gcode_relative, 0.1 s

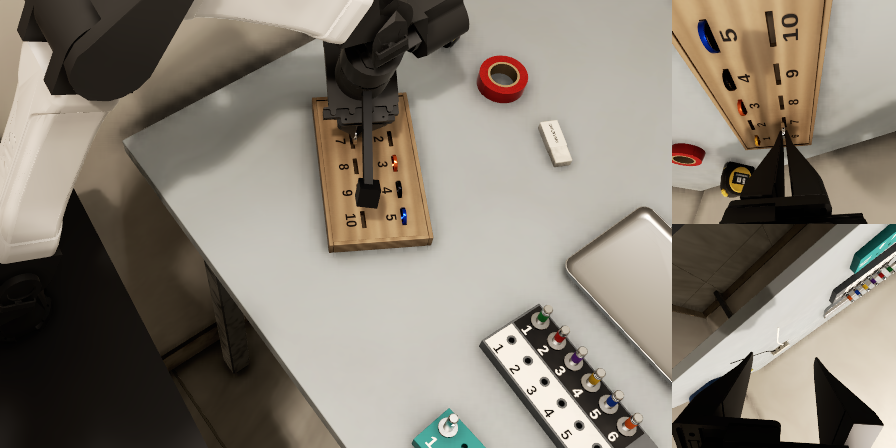R 282 -328 92, 87 13 -48, 24 75 62, 75. L 473 328 50, 18 38 -91, -91 42 0, 3. Camera 134 -119 831, 29 39 -87, 86 -51 5

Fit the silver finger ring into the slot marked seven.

T1 G91 G1 X0.0 Y-0.1 Z0.0
T2 G91 G1 X0.1 Y-0.1 Z0.0 A0.0 B0.0 C0.0 S0.0
